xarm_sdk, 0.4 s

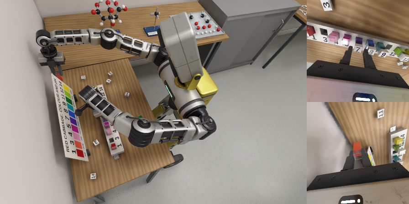R 600 -352 149, 3 14 -99, -99 16 0, 21. L 432 -62 96, -21 0 -98, 1 -100 0, 33. Base. Camera 461 401 950, -30 -45 -84, -92 38 13
right.set_servo_cartesian([600.2, -352.1, 148.5, -179.8, 8.2, -99.3])
right.set_gripper_position(166)
left.set_servo_cartesian([431.6, -62.1, 96.3, -180.0, 12.1, 0.5])
left.set_gripper_position(252)
base.move(0.0, 0.0, 0.0)

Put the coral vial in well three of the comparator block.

right.set_servo_cartesian([571.7, -325.4, 225.5, -179.8, 8.3, -85.0])
right.set_gripper_position(137)
left.set_servo_cartesian([397.8, -52.0, 139.8, -180.1, 12.0, 18.9])
left.set_gripper_position(337)
